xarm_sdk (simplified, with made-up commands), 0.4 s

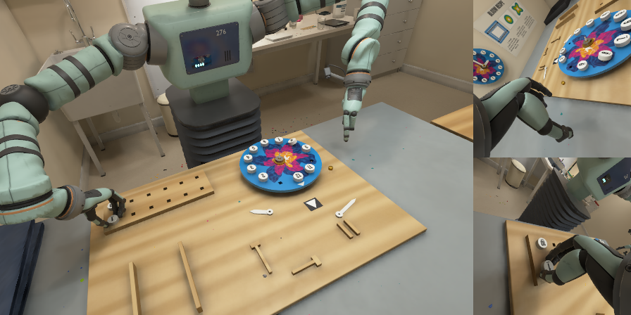R 439 -406 37, 0 0 -100, -64 77 0, 20, tips 13 23 105, 18 56 106, 4 56 106. L 480 236 79, 0 0 -100, -77 64 0, 48, tips 13 2 103, 12 -80 105, 5 -37 62. Base. Camera 915 -239 480, -74 25 -62, 40 91 -10
right.set_servo_cartesian([438.9, -405.8, 36.6, 179.9, 0.0, -140.0])
right.set_gripper_position(209)
right.move_thumb(12.6, 23.5, 104.5)
right.move_index(18.1, 55.7, 105.8)
right.move_middle(3.6, 56.0, 105.5)
left.set_servo_cartesian([480.0, 236.2, 79.1, -180.0, 0.2, -129.7])
left.set_gripper_position(506)
left.move_thumb(12.8, 2.2, 103.4)
left.move_index(12.4, -80.3, 104.5)
left.move_middle(4.7, -36.5, 62.3)
base.move(0.0, 0.0, 0.0)

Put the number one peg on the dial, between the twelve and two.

right.set_servo_cartesian([439.2, -406.7, 42.6, 180.0, 0.0, -140.0])
right.set_gripper_position(13)
right.move_thumb(14.6, 37.7, 99.7)
right.move_index(17.1, 45.1, 101.8)
right.move_middle(3.6, 47.9, 102.4)
left.set_servo_cartesian([480.3, 235.8, 79.0, -180.0, 0.2, -129.7])
left.set_gripper_position(504)
left.move_thumb(13.0, 2.2, 103.8)
left.move_index(12.9, -80.4, 104.6)
left.move_middle(4.7, -36.5, 62.2)
base.move(-0.1, 0.0, 0.0)
